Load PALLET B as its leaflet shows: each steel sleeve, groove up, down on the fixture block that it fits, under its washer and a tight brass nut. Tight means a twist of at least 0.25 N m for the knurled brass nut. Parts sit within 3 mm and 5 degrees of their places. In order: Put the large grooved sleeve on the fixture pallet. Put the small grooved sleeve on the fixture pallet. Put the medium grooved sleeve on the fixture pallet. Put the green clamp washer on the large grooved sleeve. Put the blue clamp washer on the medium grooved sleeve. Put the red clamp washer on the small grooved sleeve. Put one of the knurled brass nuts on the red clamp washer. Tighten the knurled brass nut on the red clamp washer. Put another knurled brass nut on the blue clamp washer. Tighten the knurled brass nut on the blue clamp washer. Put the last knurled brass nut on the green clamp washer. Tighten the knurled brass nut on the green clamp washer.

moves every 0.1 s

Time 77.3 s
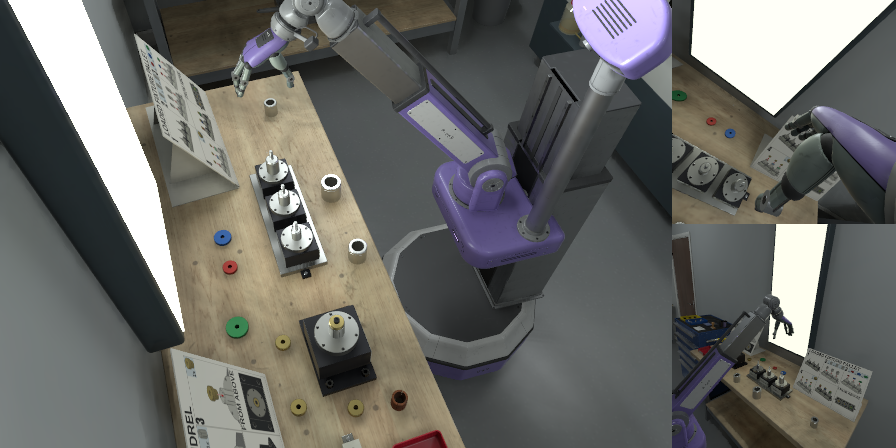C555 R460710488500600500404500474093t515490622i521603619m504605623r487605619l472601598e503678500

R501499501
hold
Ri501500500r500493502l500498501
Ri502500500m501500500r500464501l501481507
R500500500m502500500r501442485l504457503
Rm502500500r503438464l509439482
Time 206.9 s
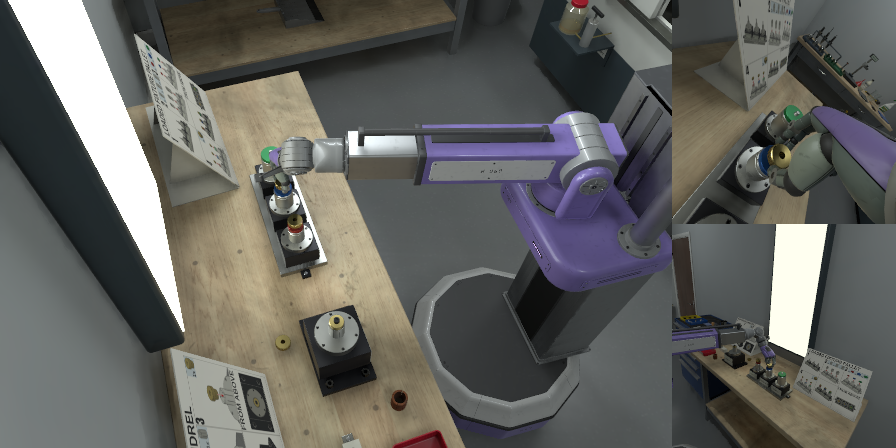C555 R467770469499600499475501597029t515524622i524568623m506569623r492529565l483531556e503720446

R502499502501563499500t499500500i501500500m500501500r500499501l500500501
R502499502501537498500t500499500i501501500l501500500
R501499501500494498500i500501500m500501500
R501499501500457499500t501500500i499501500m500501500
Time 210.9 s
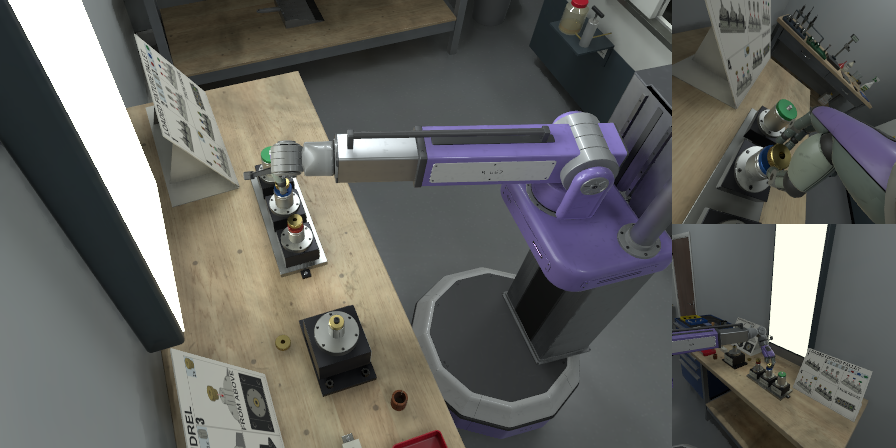C555 R467770469501600499473501596034t516521622i524571623m507571623r492528566l483531557e502720445

R500499500500437501500i500503500m500503500
R501498499500437501500i500501500m500501500
R501498500499438501500t500500501r500500503l500500506
R501498500499437501500i500501500m500501500l499500505
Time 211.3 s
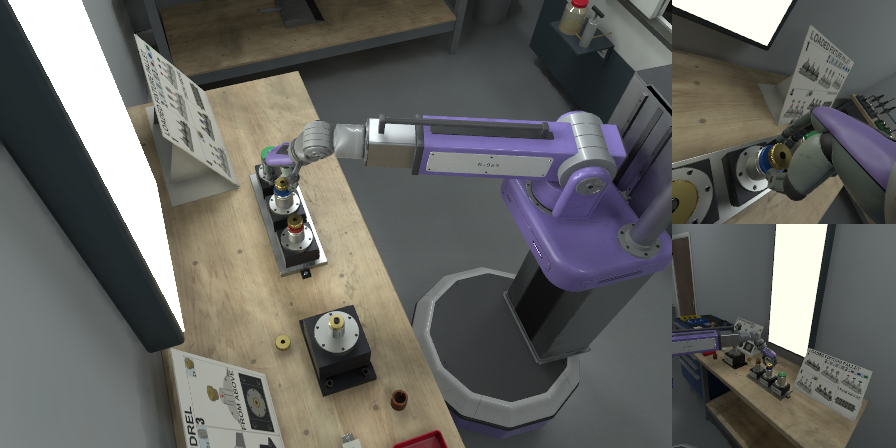C555 R467770469502600500410502544039t516519621i524573623m507574622r492528567l483531558e517720458

R500499501499438502500r499502506l499500509
R500499501499438502500r499502506l500500504
R501499501499438501500t499502500i500499500m500499500r499503508l500502509
R501499500498438500500t499506500i500496500m500496500
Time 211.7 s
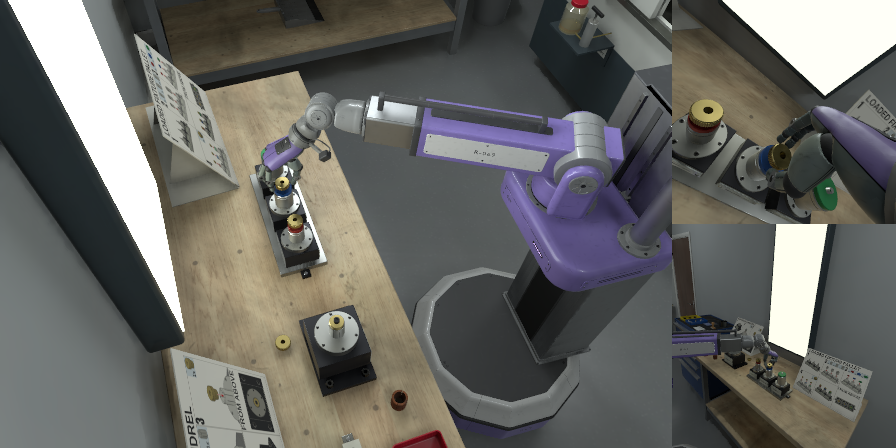C555 R467770469501600502407501464039t515520622i524574623m507575622r491530575l482531566e516720476

R500498500498442500500r500501503l500501505
R500498500498461500500t500505500i500497500m500496500
Rt500502499i500501500m500501500
R501499500499496500500t501512497i499497500m500497499r500499497l500500499
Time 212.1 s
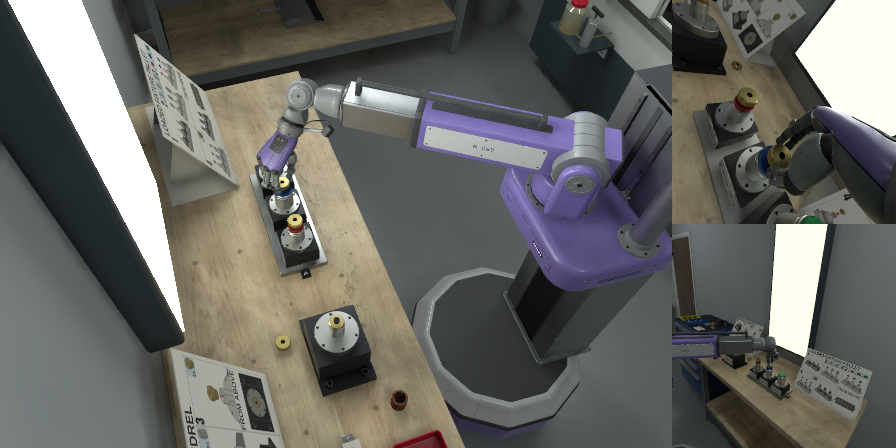C555 R467770469500600500439500421033t515523623i524570623m507571623r491532579l482532570e505720486

Rt502524491i498490498m499490496r500499496l501499497
Rt504535485i498483496m499483494r500499496l502499496
Rt503534485r500499496l502499496
R499499499500512500500t503533486i498485496r500499496l502500496
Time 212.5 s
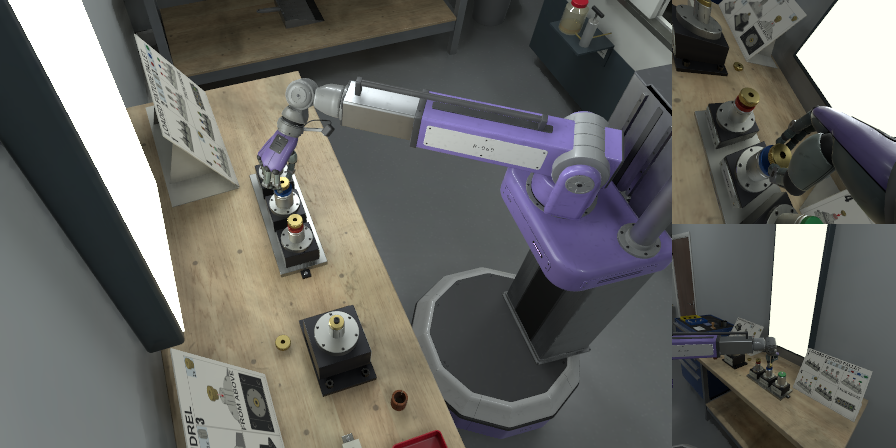C555 R467770469500600500440500420028t516526622i524568622m506570622r491531575l483531566e505720487

R499499500500534500500t503531487i498486497r500499496l501499496
R499499500500552500500t502528489i498488497m500487496r500499496l501499496
R499499500500560500500t501525491i499490498m500489497r500499496l501499496
R499499500500562501500t501521492i499492498m500491497r500499496
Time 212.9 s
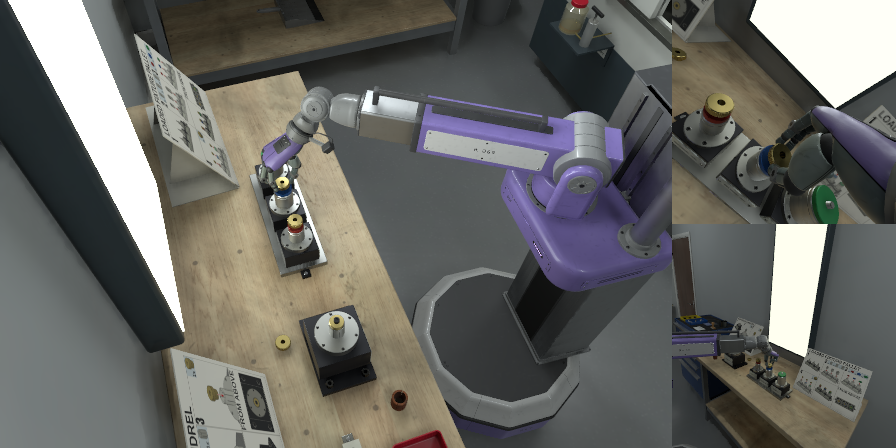C555 R467770469501600500406501465028t516526622i524568623m506570622r492529571l484530561e515720477

R499499501500563501500t501518494i499494499m500492498r500499496
R499499501501563501500t501516495i499495499m500493498r500499496l500501499
R500499502501563500500t501515496r500500496l500501499
R500499502501563500500r500500496l500501499
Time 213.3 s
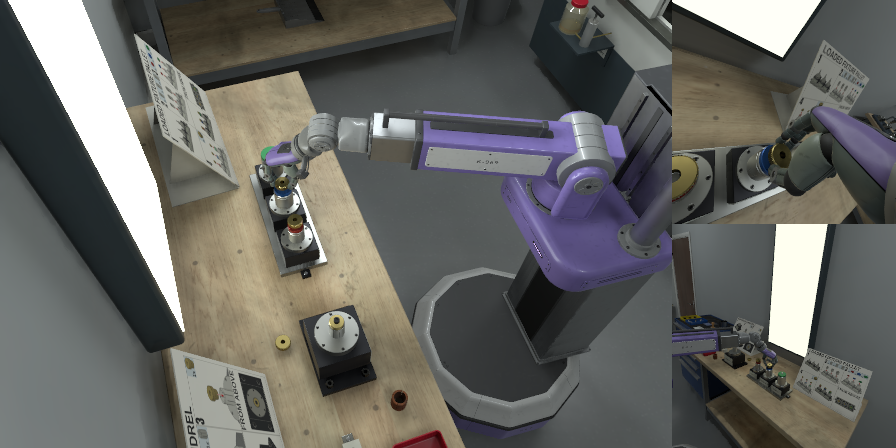C555 R467770469501600499411501546029t515525622i524569623m507570622r492528568l484530558e518720459

R500499502501563500500t502517495i498494499m499492498l500501499
R500499502502564500500t502519494i498493498m499491497r500500497
R501499502501564499500r500500497
R502499503501563499500t500510498i500496500m500496499r500500499
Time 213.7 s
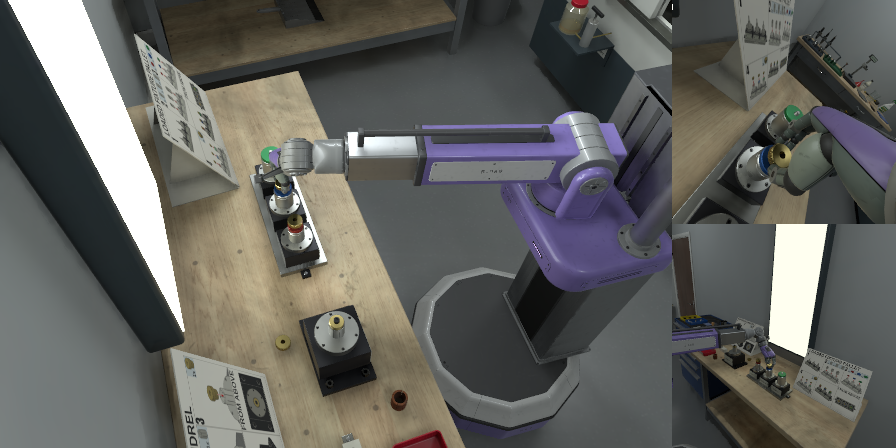C555 R466770469499600499475501597029t516525622i524569622m506570622r492528565l483531556e503720445

R502499502500562499500t499500500i501500500m501501500r500500501
R502499502501539499500t499499500i500501500m501502500
R501499502501498499500t500499500i500502500m500502500
R501499502500462499500i500502500m500502500
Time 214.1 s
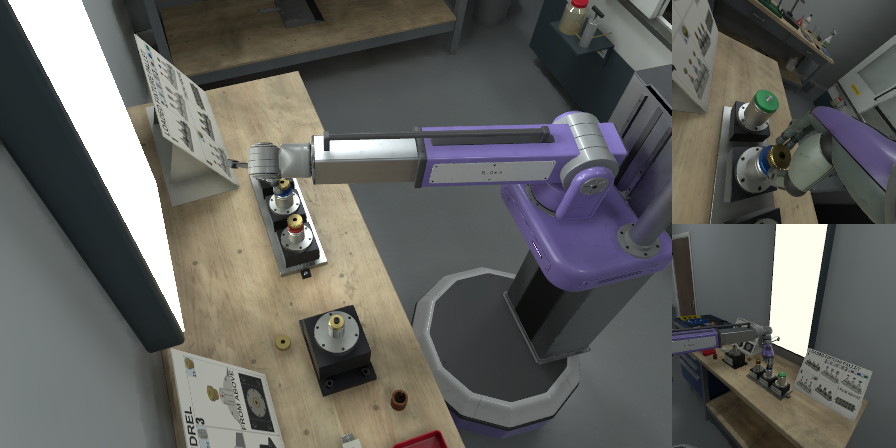C555 R467770469499600500523500597033t514522622i524570623m507571622r492528566l483531557e489720443

R501499501500444499500t501500499i500502500m500502500
R500499500500439500500t500498499i500503500m500503500
R500499500500438501500i500502500m500502500
R501499500500437501500i500501500m500501500
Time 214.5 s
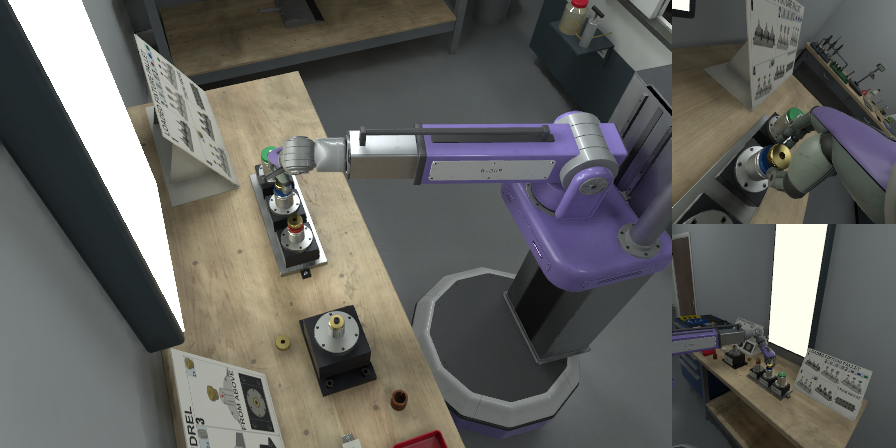C555 R466770469501600499448501586038t516520622i524573623m507574622r492528566l483531557e509720449

R501499500500437501500i500501500r500500503l500499504
R501498500500438502500r500500505l499500504
R500498500499438502500i499502500m500501500r500502508l499501507
R500498501499438501500l499500505
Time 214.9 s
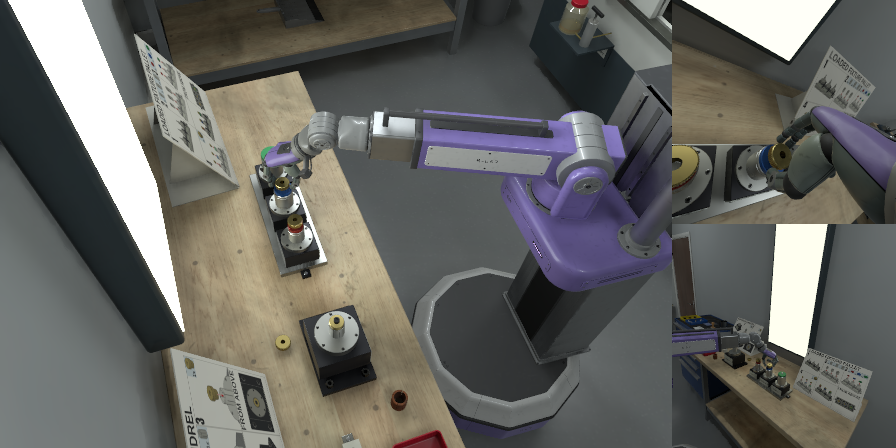C555 R467770469501600501402501520039t516520621i524574623m507574622r492529571l483531561e519720464

R500499501499437501500r499502506l499501507
R500498500499439501500t499503500i500497500m500497500l500501508
R500498500498442501500t499504500
R500498500498454501500i500497500m500496500r500501501l500501503
